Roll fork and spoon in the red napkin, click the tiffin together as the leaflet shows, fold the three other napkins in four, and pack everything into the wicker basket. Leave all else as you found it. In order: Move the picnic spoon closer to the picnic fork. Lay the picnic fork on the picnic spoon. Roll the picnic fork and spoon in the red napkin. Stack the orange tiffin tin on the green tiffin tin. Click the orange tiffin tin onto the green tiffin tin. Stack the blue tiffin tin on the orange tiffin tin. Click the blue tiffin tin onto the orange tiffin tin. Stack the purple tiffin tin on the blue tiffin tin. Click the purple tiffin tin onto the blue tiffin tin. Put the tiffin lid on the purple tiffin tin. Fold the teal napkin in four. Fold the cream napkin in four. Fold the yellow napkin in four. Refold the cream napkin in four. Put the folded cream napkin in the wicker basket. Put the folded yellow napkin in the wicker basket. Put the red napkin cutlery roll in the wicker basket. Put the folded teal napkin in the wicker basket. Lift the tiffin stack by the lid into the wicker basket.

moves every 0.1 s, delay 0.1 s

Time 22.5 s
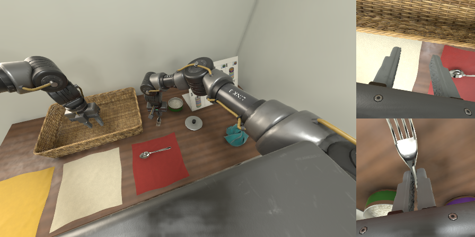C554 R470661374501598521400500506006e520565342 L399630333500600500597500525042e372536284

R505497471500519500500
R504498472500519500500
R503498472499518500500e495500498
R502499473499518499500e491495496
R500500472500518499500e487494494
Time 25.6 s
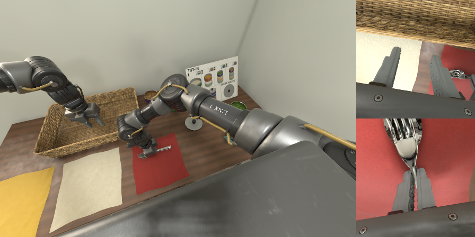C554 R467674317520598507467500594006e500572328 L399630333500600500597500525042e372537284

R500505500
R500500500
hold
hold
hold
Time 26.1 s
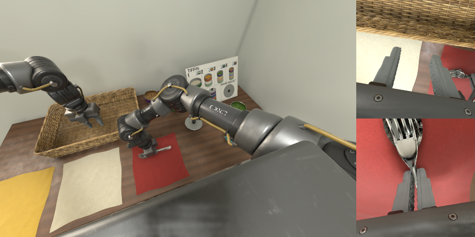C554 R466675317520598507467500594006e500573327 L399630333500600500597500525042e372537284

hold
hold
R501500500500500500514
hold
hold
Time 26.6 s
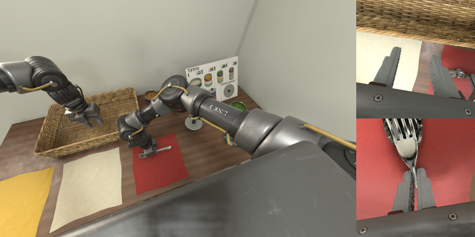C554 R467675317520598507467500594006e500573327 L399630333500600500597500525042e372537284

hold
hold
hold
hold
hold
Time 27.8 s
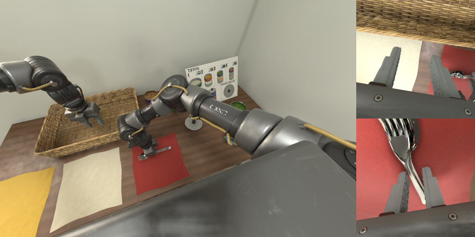C554 R467675317520598507467500594020e500573327 L399629333500600500597500525042e372536284

R501473499e501476502 L501473499e500476499
R501476500e501478501 L501476499e500478499
R501481500e500480500 L500481500e500481500
R500482500e500481499 L500482500e500482500
R499480500e500479500 L500479500e500479500
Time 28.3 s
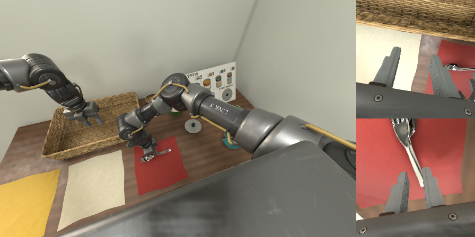C554 R467673317520598507467500594020e500572328 L398628334500600500597500525042e372535284

R500481500e500481500 L500481500e500480500
R501482499e500482500 L501482500e500482501
R501483500e500482499 L501483500e500482501
R500487500e500485498 L500486500e500484501
R500494500e501493499
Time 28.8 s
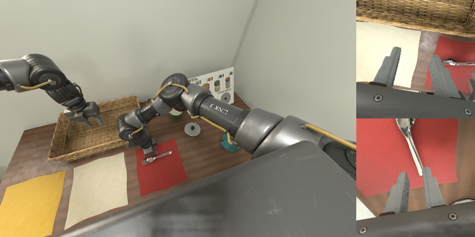C554 R467674317520598507467500594020e500572328 L399628334500600500597500525042e372536284

Re500498500
hold
hold
hold
R506499504500504502520 L504504496501500500497
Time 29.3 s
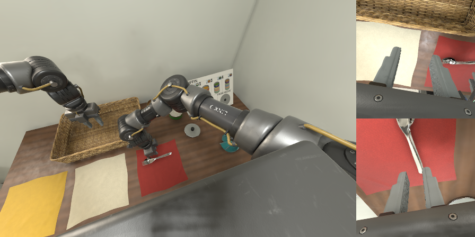C554 R467675317520598507467500594020e500573327 L399630333500600500597500525042e372537284

R513499509500509503500 L508511492
R519500513501513505500 L513517490501499501500
R523501516501515506500 L515521489502499501500
R524501516501516506500 L516522489
R522501515501517506500 L516522488502500501500
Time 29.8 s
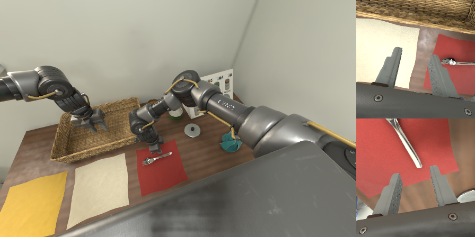C554 R474675323514599505484497599040e512573336 L403636329499600502597500526039e371541284

R519501514501517506500 L516523489502499501500
R517501514501516506500 L516524490502499500500e504513505
R515502513500516506500 L516524492502499500500e506515506
R513502512500517506500 L516524493502499501500e507517507
R510502509501517506500e524504506 L515525494502500501500
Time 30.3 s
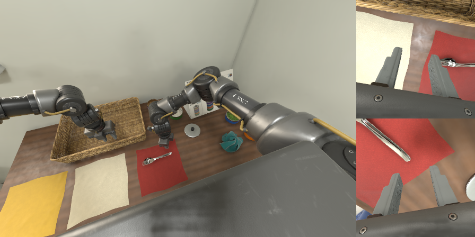C554 R484676331504600504516495599040e531575344 L412649324498600506596500527039e373550286

R508502508501517505500e520502504 L515525495502500501500
R505502507501517504500 L514525496503499500500
R505504507501517502500 L514527497502499500500
R503504507501517502500 L515525501501499500500
R502505508500517502500 L517524504500499500500
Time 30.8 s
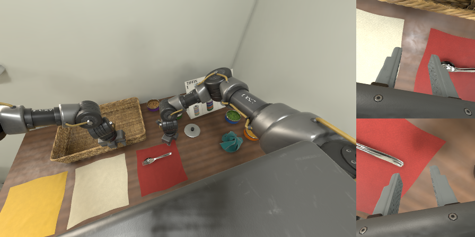C554 R488678335497600506550496587040e541579346 L421665322496599510596501529039e380563291

R501505508500518502500 L519523505500498500500e514527505
R501506508500518501500 L520522506e515529504
R500508508501517501500 L518522507500499500500e518523506
R498508508501517502500 L517523507500499500500e520519507
R498510508501518502500 L516524507501499500500e518521504
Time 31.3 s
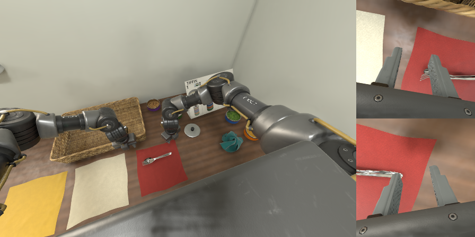C554 R489681339497600507573497568040e543582345 L429676324496599509595501531039e387574293

R499511507500518502500 L514525507501499500500e515527499
R498513507500517502500 L510526506e514527497
R497516507501517501500 L507528504500499500500e514523497
R497524507501513501500 L503529504e513519498
R498531506500508501500 L500529503e512517497
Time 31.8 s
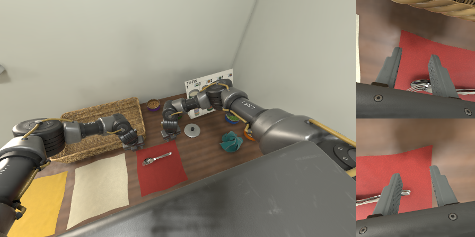C554 R488688343496600509592500540040e543588342 L436691328496599509594501533039e396587294

R499531505 L499524503e509514497
R499524503 L499516503e507510498
R500514501501500500500 L499508501
hold
R500500499
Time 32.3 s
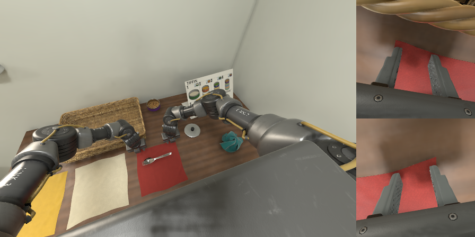C554 R487701346497599510594500533040e539596337 L436701329496599510594501533039e401594292

hold
hold
R500501500 L500501500
R500502500 L500502500
R500502500 L500502500
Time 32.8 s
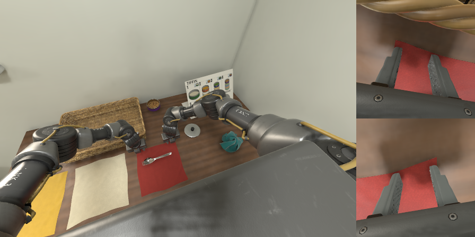C554 R487702346497599510594500534040e539596337 L436702329496599510594501533039e401594293

R500502500 L500502500
R500503500 L500503500
hold
R500501500 L500501500
hold
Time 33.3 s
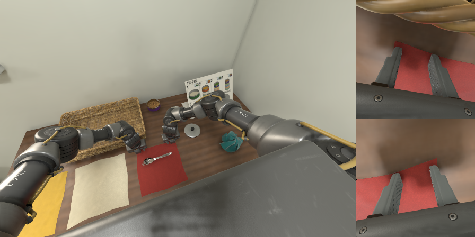C554 R487703346496599510594500534040e539597337 L436703329496599510594501533039e402595292

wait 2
R499500500500500500496 L501500501500500500496
R497500500 L503500501
R496500499 L504500501
R496499498500500500496 L504499501500500500496
R496499498 L504499502
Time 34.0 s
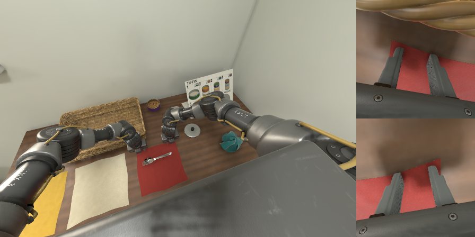C554 R486703346497599510594500534032e538598336 L437703330496599510594501533031e403595293

R496500498500500500496 L504500502500499500496
R496500498 L504500501
R496500498500500500496 L504500501500500500496
R496500499 L504500502
R496500499500500500496 L504500502500500500496
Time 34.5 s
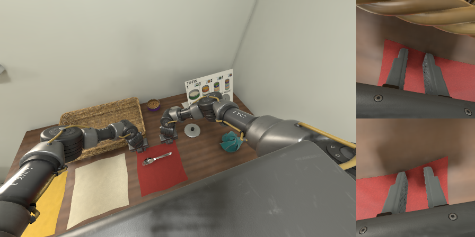C554 R483703345496599510594500534024e536598336 L439703331496599509594501534023e405595293

R497500499 L504499501
R499500499500500500496 L502499500500500500496
hold
R500500499500500500496 L499500500501500500496
hold
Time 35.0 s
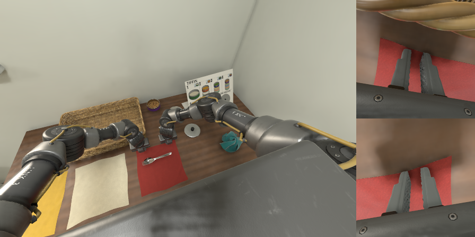C554 R482703344496599510594500533012e535598335 L440703331496599510594500534011e406595294

R500500500500500500497 L500500499500500500497
hold
R500499500500500500497 L501500500500500500497
hold
R500500500500500500497
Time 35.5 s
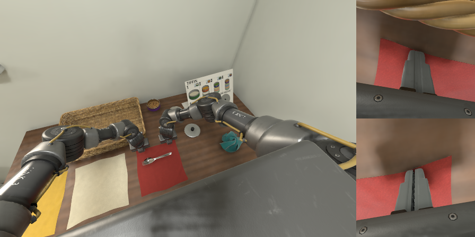C554 R482703344496599510594500533001e535598335 L440703331496599510594500534000e405595293

hold
R501500500500500500540 L498500499500500500540
R504500501 L496500498
R507500502 L494500497
R508500502 L493500497500500499500
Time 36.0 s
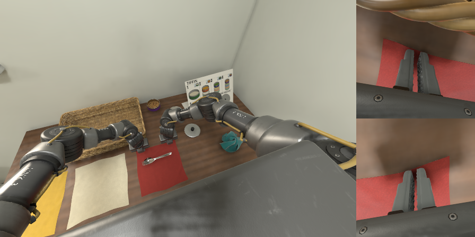C554 R484703345497599510594500534013e536598335 L439703330496599510594500534015e405596293

R508500502 L493500497
R507500501 L493500497
R505500501 L495500497
hold
hold
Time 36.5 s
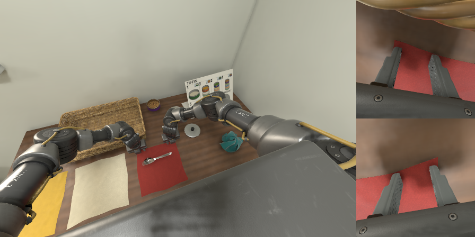C554 R487703346497599510594500533040e540598337 L436703329497599510594500534040e401595292

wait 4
R499499500
hold
R500500500
hold
hold
R500501500 L500501500
R500502500 L500502500
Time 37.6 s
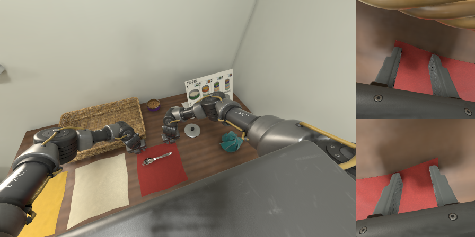C554 R487703346497599510594500533040e539598337 L436703329497599510594500534040e401595292

R500502500 L500502500
R500502500 L500502500
R500503500 L500502500
R500503500 L500503500
hold
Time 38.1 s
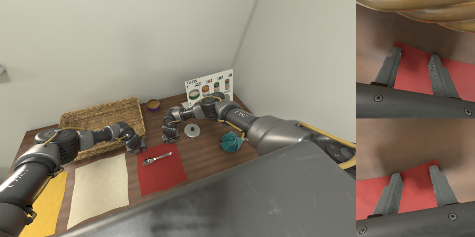C554 R487704346497599510594500533040e539599336 L436704329497599510594500534040e401596292

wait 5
L500502500
hold
hold
R499503499500500500496 L501502500500501500496
R497503499 L503503501
R496503498 L504503502500500499496
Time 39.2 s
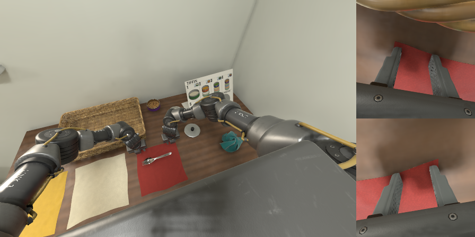C554 R486704346497599510594500533040e538599336 L436704330496599510594500533036e402596292

R495503498 L505503502500500499496
R495503498 L505502502
R495503498 L505503502500500500496
R495503498 L504503502
R495503498500500500496 L505503501500500500496
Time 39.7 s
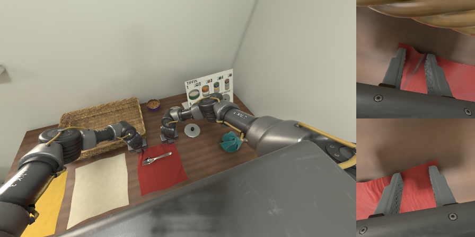C554 R485704345497599510594500533036e537599336 L438704330496599510594500533028e403596293

R496503498 L505503501
R496503498499500500496 L505503502500500499496
R496503499 L504503502
R498502499500500500496 L502502501500500500496
L501503500
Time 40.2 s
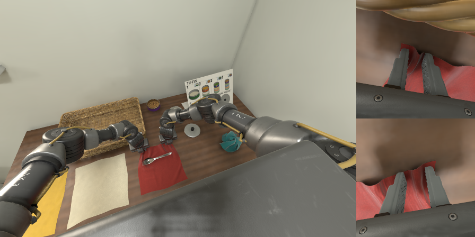C554 R482704345497599509594500533028e535599335 L440704331497599510594500533020e405597293

R500503500500500500496 L501503500500500500496
hold
R500503500500500500496 L500503500500500499497
hold
R500503500500500500496 L500502500500500500497
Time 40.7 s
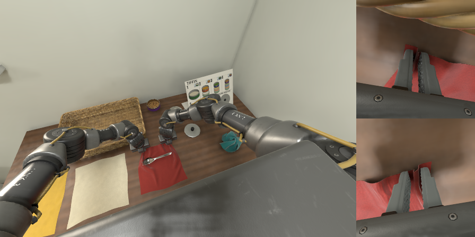C554 R482704345497599510594500533016e535599335 L440704331497599510594500533009e405597293

hold
R500503500500500500497 L499503500500500500497
hold
R500503500500500500497
hold
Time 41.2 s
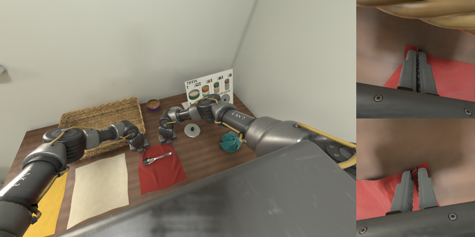C554 R482704345497599510594500533010e534599335 L440704331497599510594500533002e405597293

hold
L499503500500500500505
R500503500500500500497
hold
hold
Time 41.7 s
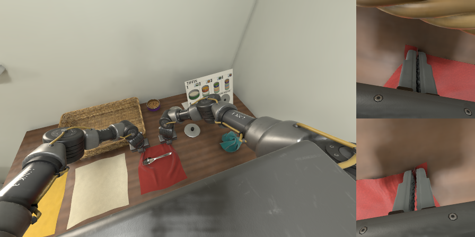C554 R482704345497599510594500533005e535599335 L440704331497599510594500533002e405597293

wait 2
R501496498500500501505 L500496498501500501500
R502490495502500501500 L501489496502500501500
R504483492504500502500 L502483493504500501500
R505480488506500502505 L503480489506500502500
R505481487508500503500 L505481487508500503500
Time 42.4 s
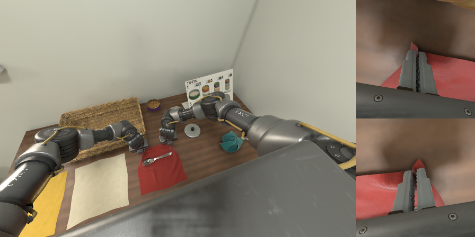C554 R484698341494599516594500533006e541597337 L441698327495599516594500533002e400594292

R504485486509500503500 L505485487509500504500e488505491
R505489487509500503500 L505490487509500503500e490514486
R505492487509500503500e512512495 L504493488509500503500e492517485
R505494486509500503500e515519491 L504494487510500503500e495518485
R505496485510500504500e514522488 L505495486510500504500e497520484
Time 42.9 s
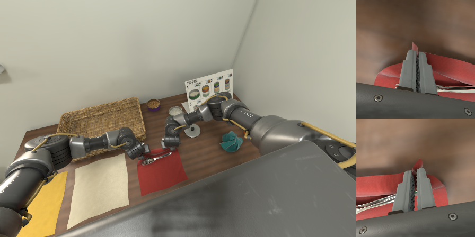C554 R486692334489595530594500533006e546599337 L444692321490595530594500533002e396598287

R505496485510500504500e513521487 L506496485509500504500e499521483
R506497486509500503500e512522486 L506497486509500503500e500522482
R505498486509500503500e512522484 L505498486509500503500e500522480
R505500485510500503500e512520485 L505500485509500503500e501521480
R505503483510500503500e508513489 L506503484510500504500e501516485
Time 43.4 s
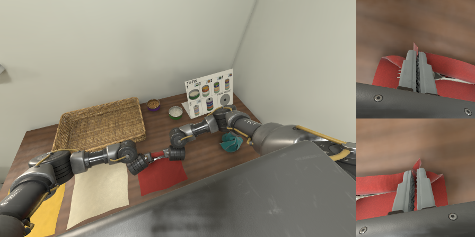C554 R489690326483586548594500533006e554613328 L447690313484586548594500533002e394612275

R506507482510500503500e500505496 L506506483510500504500e503508493
R506509483509500504500e489497502 L506508483509500503500e506499505
R506511484509500504500e479493504 L506510484509500503500e513495514
R505516485508500503500 L506515485508500503500e521496517
R505519487507500502500 L504518487507500503500e525499516
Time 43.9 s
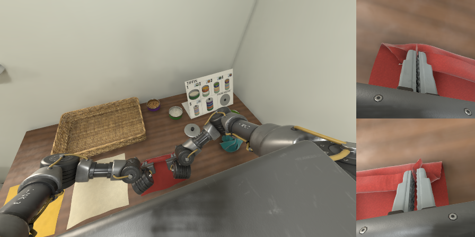C554 R492695317478576561594500533006e550613328 L449694305478576561594500533002e397613276

R504517491505500502500 L503517490506500502500e523501511
R503513493503500501500 L502513494504500501500
R501507496 L501507497
hold
hold
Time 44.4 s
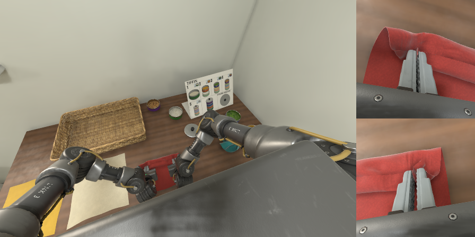C554 R493702313476571566594500533006e539614325 L451701301477571567594500533002e408613281

hold
hold
R502500501500500500534 L499500499500500500538
R503500501 L497500499
R503500501e503497504 L496500499
R503500501e504497504 L497500499
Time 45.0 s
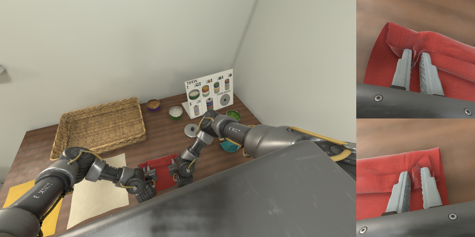C554 R494702314476571566594500533024e539614325 L450701301477571567594500533020e407613282

hold
R501500500
hold
hold
R504493495 L499494493
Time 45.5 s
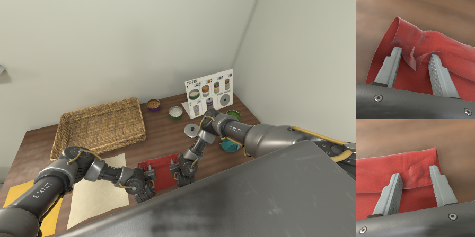C554 R495702314476571566594500533040e540613326 L449701301477571567594500533040e407613282

R508487489 L500488484
R513484481499500499500 L502485474498500499500
R515485474497500499500 L503485468496500499500e483507484
R515487469494500498500 L504488464495500498500e484510481
R512491468493500498500 L506492464494500498500e488512479
